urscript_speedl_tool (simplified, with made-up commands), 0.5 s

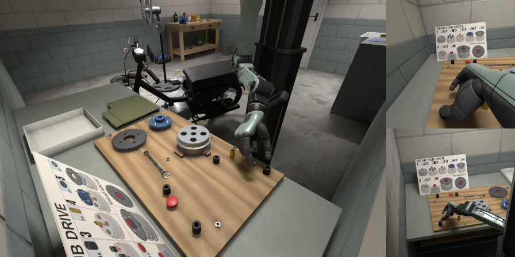R 219 446 467, 30 77 -57, -88 -1 -47, 29, tips 19 23 149, 19 89 150, 8 53 90, -13 48 80. Base. Camera 534, -1 56 83, 100 2 0

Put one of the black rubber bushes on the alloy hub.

speedl(in_tool([-0.006, -0.031, -0.003, 0.03, 0.00, -0.04]), a=5)
rq_move(191)
set_thumb([0.000, 0.000, 0.000])
set_index([0.000, 0.000, 0.000])
set_middle([0.000, 0.000, 0.000])
set_ring([0.000, 0.000, 0.000])
set_base([0.000, 0.000, 0.000])
